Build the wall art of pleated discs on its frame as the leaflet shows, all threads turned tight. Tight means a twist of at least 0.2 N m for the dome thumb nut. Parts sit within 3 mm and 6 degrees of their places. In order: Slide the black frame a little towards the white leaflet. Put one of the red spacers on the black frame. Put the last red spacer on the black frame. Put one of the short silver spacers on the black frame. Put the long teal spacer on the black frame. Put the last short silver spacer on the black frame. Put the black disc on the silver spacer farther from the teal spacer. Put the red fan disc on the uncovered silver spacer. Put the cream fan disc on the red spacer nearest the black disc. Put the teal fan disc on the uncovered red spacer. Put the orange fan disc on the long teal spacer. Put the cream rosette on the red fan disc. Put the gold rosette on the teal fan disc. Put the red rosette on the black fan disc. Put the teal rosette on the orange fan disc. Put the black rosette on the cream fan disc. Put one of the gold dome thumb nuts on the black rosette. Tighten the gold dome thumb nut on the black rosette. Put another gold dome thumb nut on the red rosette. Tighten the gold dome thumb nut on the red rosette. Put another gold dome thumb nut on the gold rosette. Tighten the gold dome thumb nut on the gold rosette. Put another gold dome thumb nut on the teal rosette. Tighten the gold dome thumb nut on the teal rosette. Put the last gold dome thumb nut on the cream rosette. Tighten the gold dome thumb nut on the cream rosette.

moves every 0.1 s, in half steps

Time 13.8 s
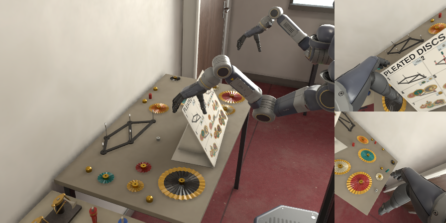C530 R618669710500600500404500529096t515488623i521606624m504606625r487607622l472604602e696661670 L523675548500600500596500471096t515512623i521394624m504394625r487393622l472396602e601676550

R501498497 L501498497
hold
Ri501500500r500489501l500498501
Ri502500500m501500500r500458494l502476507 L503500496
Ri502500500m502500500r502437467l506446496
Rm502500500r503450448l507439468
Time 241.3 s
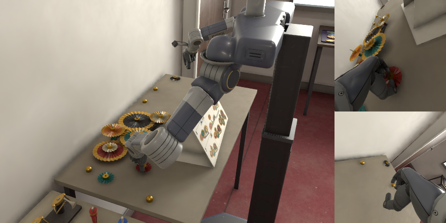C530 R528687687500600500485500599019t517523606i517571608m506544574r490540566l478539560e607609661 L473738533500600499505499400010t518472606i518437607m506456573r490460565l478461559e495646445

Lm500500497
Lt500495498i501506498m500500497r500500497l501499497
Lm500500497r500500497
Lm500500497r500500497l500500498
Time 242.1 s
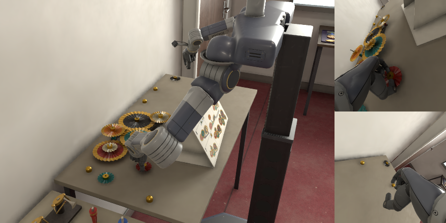C530 R528687687500600500485500599019t517523606i517571608m506544574r490540566l478539560e607609661 L473736533500600500505500400009t518470606i518436608m506456566r490460558l479460553e495646445

L500452507503498501500m500500497l500499498
L498436526502496499500m500499498r499499499
L494432549500494500500e457466521
L491440573500492500500
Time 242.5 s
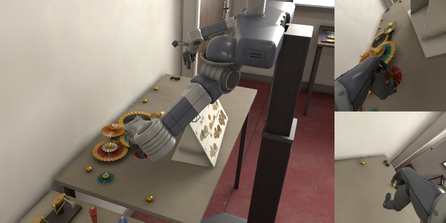C530 R528687687500600500485500599019t517523606i517571608m506544574r490540566l478539560e607609661 L471723541500600500508500400009t518470606i518436608m506455563r490459557l478459551e490640445

L488452590500490500500m500499499r500498499l500499499
L487462600500490500500
L488472601500490500500
L488480601500488500500e465522588
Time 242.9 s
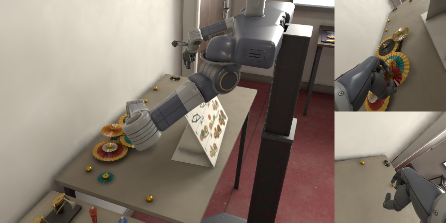C530 R528687687500600500485500599019t517523606i517571608m506544574r490540566l478539560e607609661 L468715563500600500516500401010t518470606i518436608m506454563r490457556l478458551e480642460

L486486603503488501500e468516593
L485490604503488501500
L486494603500488500500
L486498603501488502500
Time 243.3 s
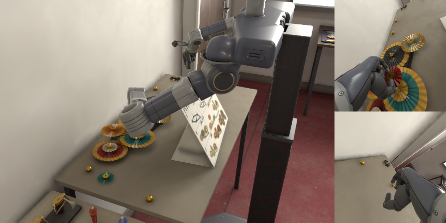C530 R528687687500600500485500599019t517523606i517571608m506544574r490540566l478539560e607609661 L465714587501600500525499403010t518470606i518436608m506454563r490457556l478458551e474645482

L485502604501488502500e492500608
L485506604501488502500e499494611
L485508596501490502500e509496607
L486512588501490502500e517498599
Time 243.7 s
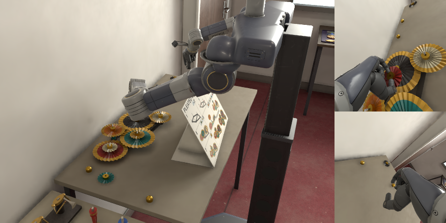C530 R528687688500600499485501599019t517523606i517571608m506544574r490540566l478539560e607609661 L462716609501600499533499405010t518470606i518436608m506454563r490457556l478458551e474645506

L489516570503492501500e522500581
L492520546503494501500
L494516523
hold
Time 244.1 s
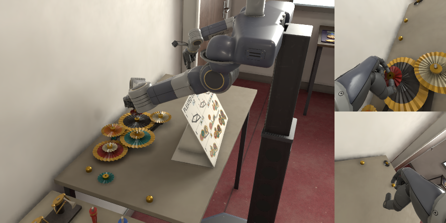C530 R528687688500600499485501599019t517523606i517571608m506544574r490540566l478539560e607609661 L460719619501600500536500407010t518470606i518436608m506454563r490457556l478458551e478646519

L499500498
L499500496501500502500
hold
hold
hold
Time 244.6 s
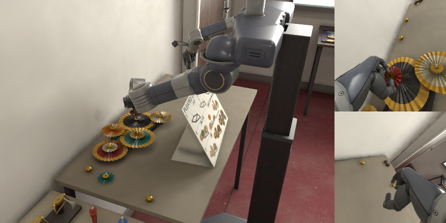C530 R528687687500600499485501599019t517523606i517571608m506544574r490540566l478539560e607609661 L460720619500600500536500407010t518470606i518436608m506454563r490457556l478458551e479646519

L501496497
hold
L501496497
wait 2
L502500496
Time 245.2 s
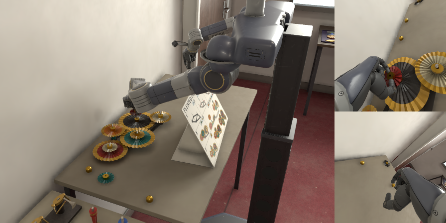C530 R528687687500600499485501599019t517523606i517571608m506544574r490540566l478539560e607609661 L460719619500600500536500407010t518470606i518436608m506454563r490457556l478458551e478646519

L503504498
L505508497
L502508496
L501510497
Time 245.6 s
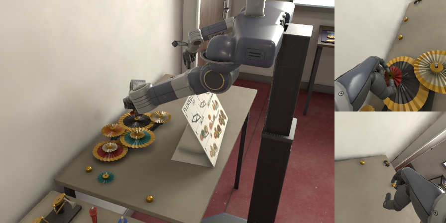C530 R528687687500600499485501599019t517523606i517571608m506544574r490540566l478539560e607609661 L460722619500600500536500407010t518470606i518436608m506454563r490457556l478458551e479646520

L502510499
L502508496
L502506496
L501506497
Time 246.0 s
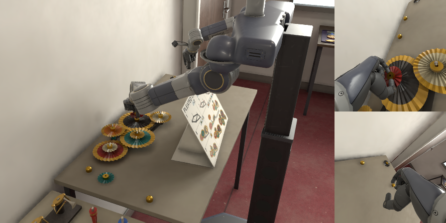C530 R528687687500600499485501599019t517523606i517571608m506544574r490540566l478539560e607609661 L460724619500600500536500407010t518470606i518436608m506454563r490457556l478458551e480648520

L501506497
L502508496
L503508498
L502508499
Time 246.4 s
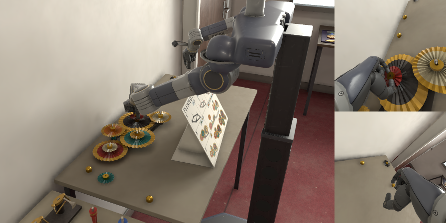C530 R528687687500600499485500599019t517523606i517571608m506544574r490540566l478539560e607609661 L460726619500600500536500407010t518470606i518436608m506454563r490457556l478458551e481649521

L501508497
L502508496
L502508496
L501508497
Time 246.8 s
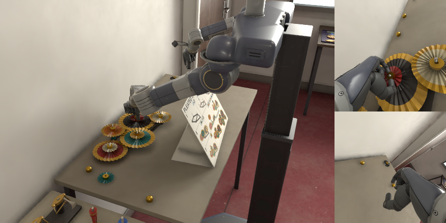C530 R528687687500600499485500599019t517523606i517571608m506544574r490540566l478539560e607609661 L460728619500600500536500407010t518470606i518436608m506454563r490457556l478458551e482650522

hold
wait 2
Lt500498499i501504498
Lt499500500i500501500
Lt500502500i500499500
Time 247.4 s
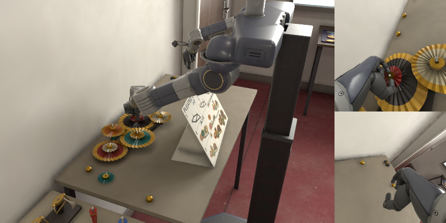C530 R528687687500600499485501599019t517523606i517571608m506544574r490540566l478539560e607609661 L460729619500600500536500407010t518470606i518436608m506454563r490457556l478458551e482650522

Lt500503501i500497500
Lt500504500i500496500
Lt499505501i499494500m500501503r500501502l500501501
Lt499504500i499496500m500501506r500500504l501503503
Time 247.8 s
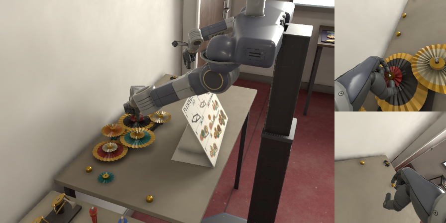C530 R528687687500600499485501599019t517523606i517571608m506544574r490540566l478539560e607609661 L460729619500600500536500407016t517475607i518432608m506455563r490457556l478458551e482650522

Li499497500r500501504l500501504
Lt500502499m500500506r500502506l500501503
Lm500500505r500502505l501501506
Lm500501505r500500503
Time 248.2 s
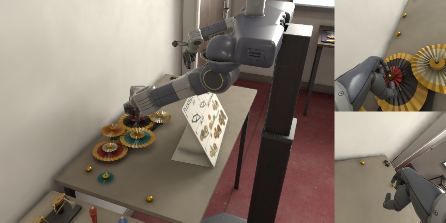C530 R528687687500600499485501599019t517523606i517571608m506544574r490540566l478539560e607609661 L460729619500600500536500407020t517478606i517429608m506456571r490459563l478461556e482650522

Lt500499500r500500502
L502488496r500500502
L502472496498500501500
L498460482498496501500e478480481
